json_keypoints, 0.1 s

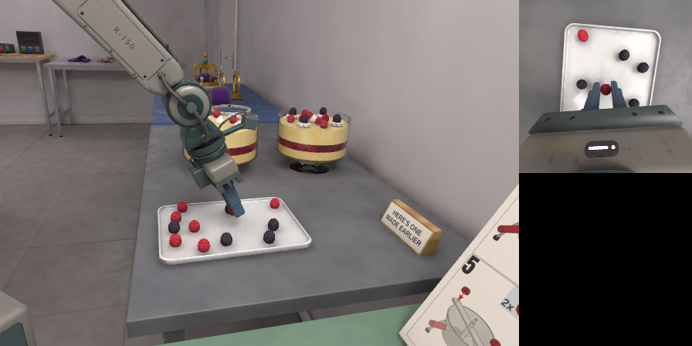R 480 -289 46, 32 -24 -92, -59 -81 0, 20. Base. Camera -53 -604 360, 83 42 -37, 46 -89 4
{"arm": {"points": [441.2, -260.4, 156.2, 491.6, -272.7, 46.1, 468.0, -304.7, 46.1]}, "base": [0.0, 0.0, 0.000]}

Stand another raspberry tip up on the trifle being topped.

{"arm": {"points": [469.5, -240.8, 196.6, 521.0, -248.9, 86.8, 500.4, -282.3, 86.6]}}
